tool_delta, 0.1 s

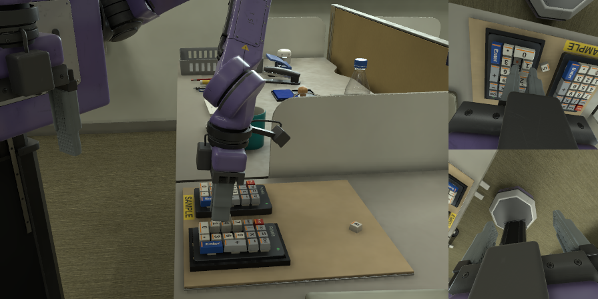R -205 196 420, 0 100 0, -57 0 -82, 94. L -9 393 643, -11 99 0, -11 -1 99, 16. Base. Camera 466, 0 40 91, 100 1 0

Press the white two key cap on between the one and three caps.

R500500500 L517489503501501501499 B500500500
